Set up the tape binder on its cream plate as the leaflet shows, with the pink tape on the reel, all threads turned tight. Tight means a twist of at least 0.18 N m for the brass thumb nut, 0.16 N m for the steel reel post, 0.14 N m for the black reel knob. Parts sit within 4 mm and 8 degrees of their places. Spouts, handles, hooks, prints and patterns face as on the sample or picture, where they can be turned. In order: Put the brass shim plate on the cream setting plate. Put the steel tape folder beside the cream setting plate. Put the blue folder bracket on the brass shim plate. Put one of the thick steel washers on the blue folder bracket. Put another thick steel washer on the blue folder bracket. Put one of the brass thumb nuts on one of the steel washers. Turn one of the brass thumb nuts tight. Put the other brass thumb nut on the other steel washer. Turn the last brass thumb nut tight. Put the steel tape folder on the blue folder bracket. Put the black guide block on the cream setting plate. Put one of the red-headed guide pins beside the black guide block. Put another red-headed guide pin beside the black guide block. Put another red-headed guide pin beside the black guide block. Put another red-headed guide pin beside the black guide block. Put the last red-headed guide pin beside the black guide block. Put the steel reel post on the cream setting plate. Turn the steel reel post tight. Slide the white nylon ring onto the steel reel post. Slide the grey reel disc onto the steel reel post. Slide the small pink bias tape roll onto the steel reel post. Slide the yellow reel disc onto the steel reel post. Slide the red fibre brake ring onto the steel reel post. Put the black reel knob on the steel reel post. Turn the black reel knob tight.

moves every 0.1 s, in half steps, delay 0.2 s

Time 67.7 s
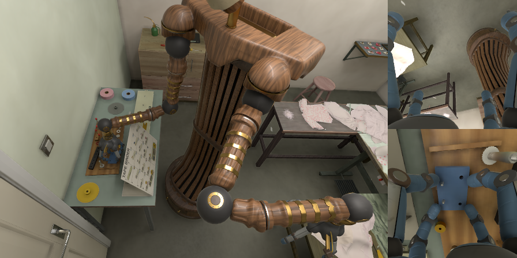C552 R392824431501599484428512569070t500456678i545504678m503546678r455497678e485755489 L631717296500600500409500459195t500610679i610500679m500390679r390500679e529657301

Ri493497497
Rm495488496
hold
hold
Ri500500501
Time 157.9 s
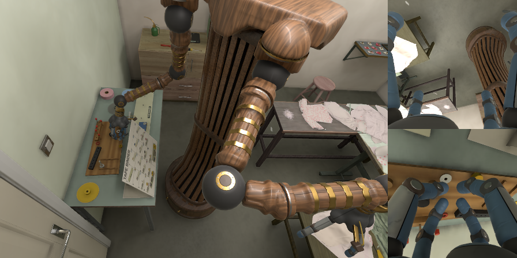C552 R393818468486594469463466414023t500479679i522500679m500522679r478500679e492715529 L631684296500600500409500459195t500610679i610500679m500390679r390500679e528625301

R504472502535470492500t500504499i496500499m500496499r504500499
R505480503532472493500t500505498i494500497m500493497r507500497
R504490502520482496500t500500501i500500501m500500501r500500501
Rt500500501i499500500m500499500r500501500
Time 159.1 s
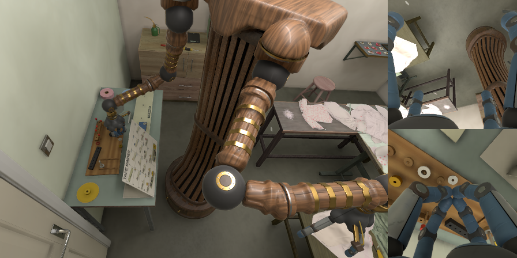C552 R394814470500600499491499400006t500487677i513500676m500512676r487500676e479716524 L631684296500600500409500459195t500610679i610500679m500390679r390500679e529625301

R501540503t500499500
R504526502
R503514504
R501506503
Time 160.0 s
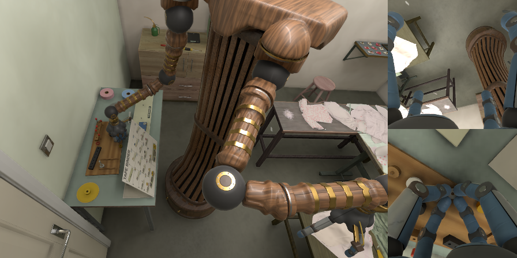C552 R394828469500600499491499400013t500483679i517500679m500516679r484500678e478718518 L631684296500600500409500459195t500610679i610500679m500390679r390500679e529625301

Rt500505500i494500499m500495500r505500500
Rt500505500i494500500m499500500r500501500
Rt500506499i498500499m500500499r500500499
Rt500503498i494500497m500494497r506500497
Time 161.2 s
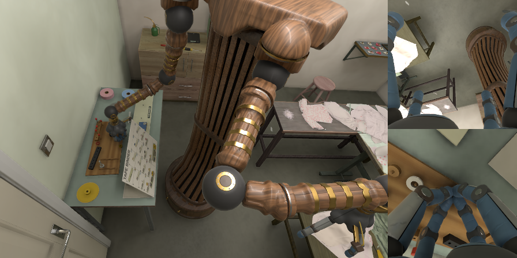C552 R394827469500600499490499400004t500489679i512499680m501512679r487501679e478718518 L631684296500600500409500459195t500610679i610500679m500390679r390500679e529625301

R525448545498522499500
R542462569498524499500e538478568
R555478584500526500500e548474575
R571488579500526500500e561472567
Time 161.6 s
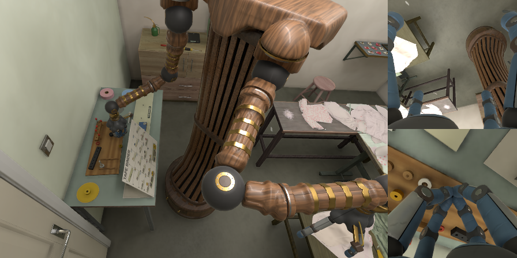C552 R396818474499600500480500402003t500489679i512500680m501512679r487501679e483716525 L631684296500600500409500459195t500610679i610500679m500390679r390500679e529625301

R588492562499526497500e570470558
R601492535499526497500
R604494510499526497500
R592502498499526497500
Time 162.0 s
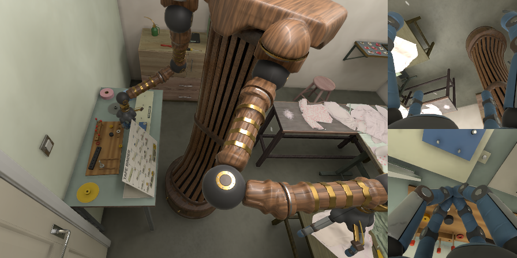C552 R412814490499600500461500408003t500489679i512500680m501512679r487501679e497709541 L631684297500600500409500459195t500610679i610500679m500390679r390500679e529625301

R574510494499526497500
R549518495499526497500
R525522499499522497500
R508514502498514499500
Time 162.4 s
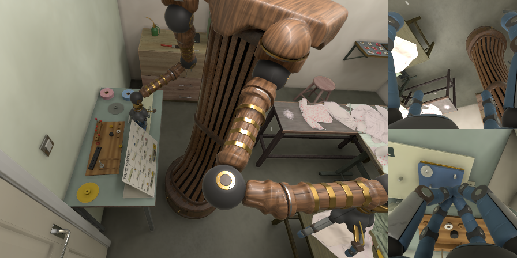C552 R432814491499600500443499418003t500489679i512500680m501512679r487501679e512705546 L631684296500600500409500459195t500610679i610500679m500390679r390500679e528625301

R501504503
R501500503
hold
R501500503
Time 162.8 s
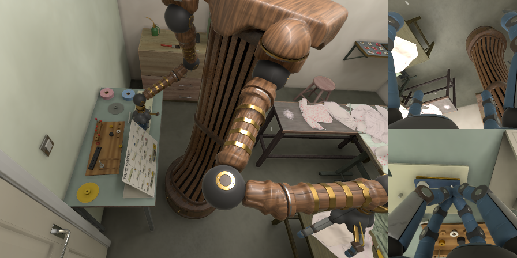C552 R435817490500600499434499425003t500489679i512500680m501512679r487501679e515705544 L631684296500600500409500459195t500610679i610500679m500390679r390500679e528625301

R501504503
R502508505
R502510505
R501510503
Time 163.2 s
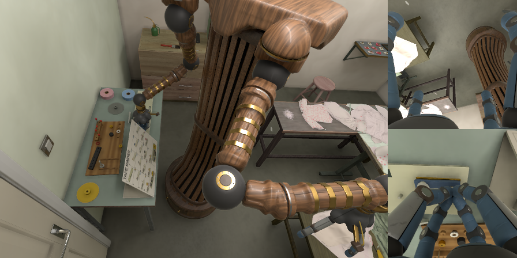C552 R435818490500600499434499425003t500489679i512500680m501512679r487501679e515705544 L631684296500600500409500459195t500610679i610500679m500390679r390500679e528625301

R499510502
R501510503
R501510503
R501510503
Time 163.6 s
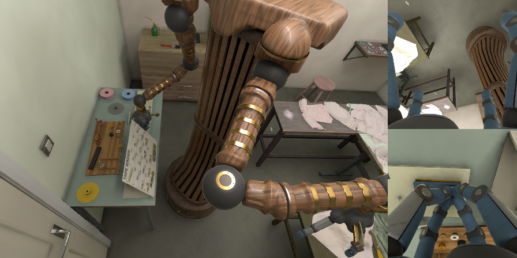C552 R435820491500600499434499425003t500489679i512500680m501512679r487501679e514706543 L631684296500600500409500459195t500610679i610500679m500390679r390500679e528625301

R501510503
R501510503
hold
R501502503
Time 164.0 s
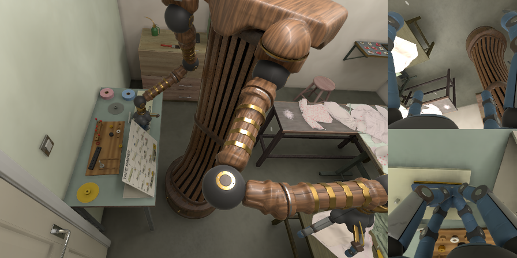C552 R435822491500600499434499425003t500489679i512500680m501512679r487501679e514706542 L631684296500600500409500459195t500610679i610500679m500390679r390500679e528625301

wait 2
Rt500509494i485500491m499485491r515499491
R501500503t500503497i493500495m499493495r507499495
R501498503t500496499i502500498m499502498r499499498
Rt500493500i505500499m499505499r496499499
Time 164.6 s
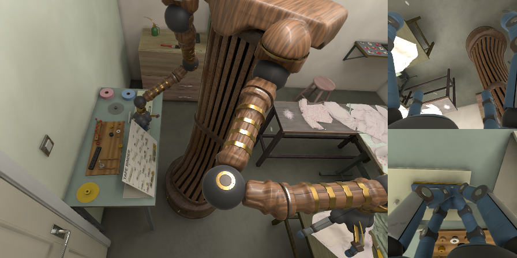C552 R435823491500600499434499425003t500489679i512500680m501512679r487501679e514706542 L631684296500600500409500459195t500610679i610500679m500390679r390500679e528625301

R501496503i505500500m499506500r495499500
R499492502500498500500m500504501
R496478503500492500500r498500501
R492462503500484500500t500497500i503500500m500503500r497500500
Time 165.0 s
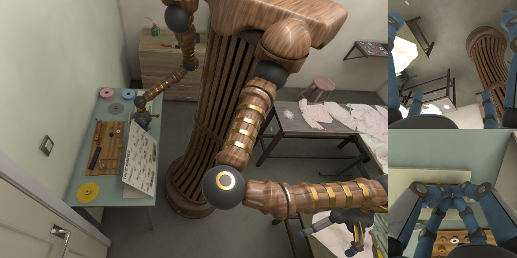C552 R435822491500600499434499425013t500483679i516500678m500516678r484500678e514706542 L631684296500600500409500459195t500610679i610500679m500390679r390500679e528625301

R466452506500470500500t500491500i509500500m500509500r492500500
R437452507500458500500r492500500
R416462508501452498500e423502516
R406474510500452500500e413504509
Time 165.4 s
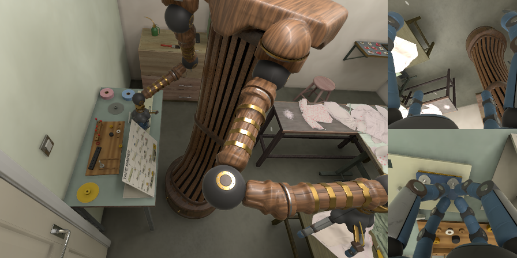C552 R432815491499600500445499416021t500479679i520500678m500520678r480500678e511705546 L631684296500600500409500459195t500610679i610500679m500390679r390500679e528625301

R403482508500452500500
R403486508499454502500
R404488511499454502500
R405488512501452503500
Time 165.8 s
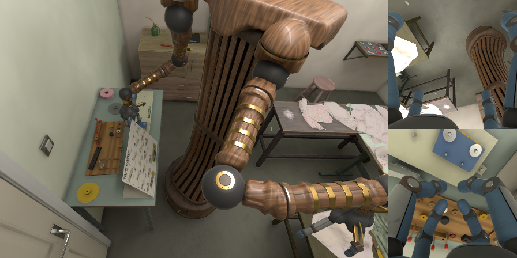C552 R412808493501600500479500402034t500473679i526500679m500526679r474500679e493705548 L631684296500600500409500459195t500610679i610500679m500390679r390500679e528625301

R405490512501452503500
R405494512501454503500
R414502512499454502500
R427508509499454502500
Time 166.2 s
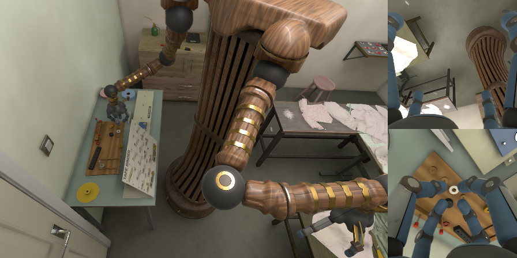C552 R390806494501600500516500401034t500473679i526500679m500527679r474500679e474703548 L631684296500600500409500459195t500610679i610500679m500390679r390500679e529625301

R449514509500464504500
R472518507500476504500
R491512505
R499502502499498502500
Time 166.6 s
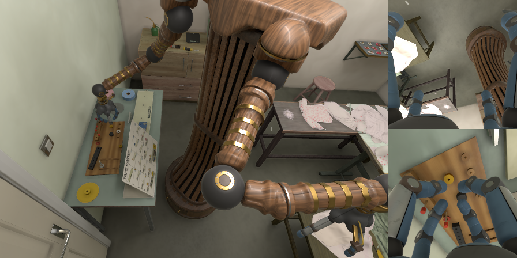C552 R374808496501600500547499412034t500473679i526500679m500527679r474500679e456698547 L630684296500600500409500459195t500610679i610500679m500390679r390500679e529625301

hold
hold
R504518502500488500500
R504540500500476500500
